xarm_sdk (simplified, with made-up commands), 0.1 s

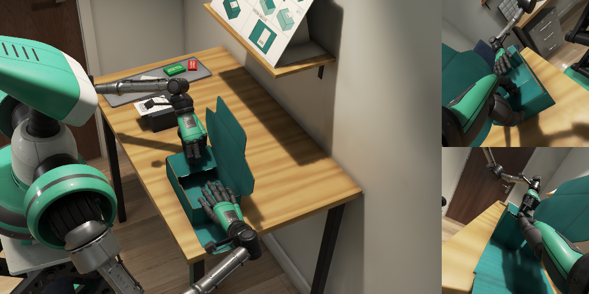R 443 -110 9, -5 56 -83, 12 82 55, 25, tips 51 106 72, 26 138 103, 4 154 102, -17 145 97, -41 124 82. L 465 101 79, 1 -8 -100, 6 99 -8, 42, tips 15 -19 124, 23 -75 125, 6 -75 124, -10 -40 63, -21 -39 57. Base. Camera -45 -1075 1255, 35 66 -66, 89 -45 2
right.set_servo_cartesian([443.3, -109.8, 8.8, 146.1, -6.5, 175.8])
right.set_gripper_position(221)
right.move_thumb(51.1, 106.0, 72.5)
right.move_index(26.1, 138.3, 103.1)
right.move_middle(4.2, 153.6, 102.1)
right.move_ring(-17.3, 145.1, 97.1)
right.move_little(-40.7, 123.9, 81.9)
left.set_servo_cartesian([465.3, 101.2, 79.0, -175.3, 0.6, 176.5])
left.set_gripper_position(369)
left.move_thumb(15.0, -18.6, 124.3)
left.move_index(23.5, -75.3, 125.3)
left.move_middle(6.4, -75.3, 124.5)
left.move_ring(-9.6, -40.4, 63.1)
left.move_little(-21.0, -39.2, 57.1)
base.move(0.0, 0.0, 0.0)

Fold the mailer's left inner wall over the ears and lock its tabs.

right.set_servo_cartesian([442.6, -109.7, -0.2, 146.7, -6.4, 175.8])
right.set_gripper_position(252)
right.move_thumb(50.1, 103.4, 77.8)
right.move_index(27.1, 143.3, 97.1)
right.move_middle(4.8, 153.2, 101.8)
right.move_ring(-17.2, 145.2, 97.0)
right.move_little(-39.7, 122.6, 84.0)
left.set_servo_cartesian([466.3, 102.7, 71.6, -178.5, 0.6, 176.5])
left.set_gripper_position(181)
left.move_thumb(16.0, -37.6, 120.3)
left.move_index(22.5, -67.3, 124.3)
left.move_middle(6.4, -68.3, 123.5)
left.move_ring(-9.7, -40.4, 63.0)
left.move_little(-21.0, -40.2, 56.1)
base.move(-0.1, 0.0, 0.0)
